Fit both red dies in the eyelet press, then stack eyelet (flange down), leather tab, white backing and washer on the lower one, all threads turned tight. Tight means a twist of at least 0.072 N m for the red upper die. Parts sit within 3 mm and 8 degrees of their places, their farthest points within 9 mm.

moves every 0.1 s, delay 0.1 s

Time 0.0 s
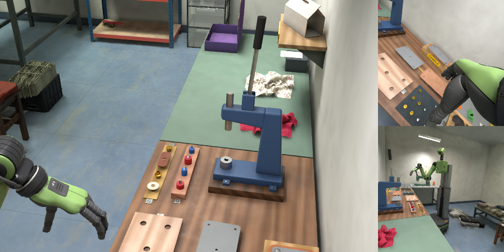C533 R433676420500600499600500504096t515488623i521606624m504606625r487607622e367686414

hold
B500500502
B501500508
B502500516
B503500525
R501500501 B504500533
B506500540
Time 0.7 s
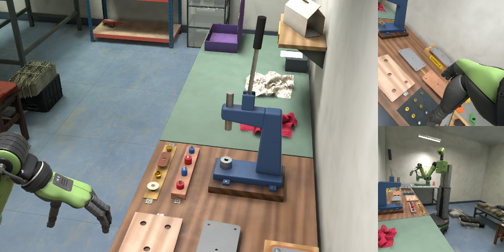C533 R435676425500600500600500508096t515488623i521606624m504606625r487607622e369686417

R500500501 B507500547
B507500554
B507500561
R500500501 B508501566
B510501571
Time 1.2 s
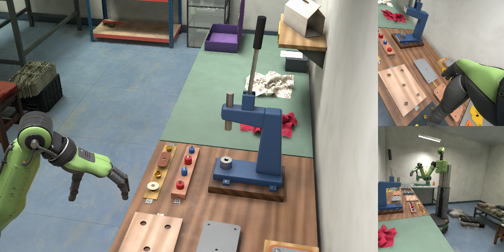C533 R442676451500600500597500525096t515488623i521606624m504606625r487607622e378686430

B510501575
B511501578
R500500501 B511501582
B511501584
B511501586
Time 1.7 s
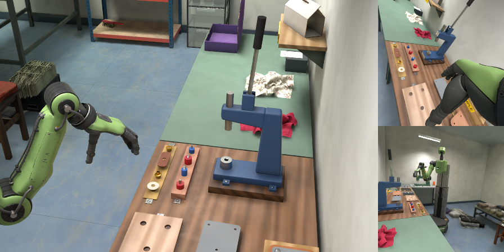C533 R443676491500600500586500551096t515488623i521606624m504606625r487607622e387686453

B511501586
B511501586
B511501585
B511501583
B511501581
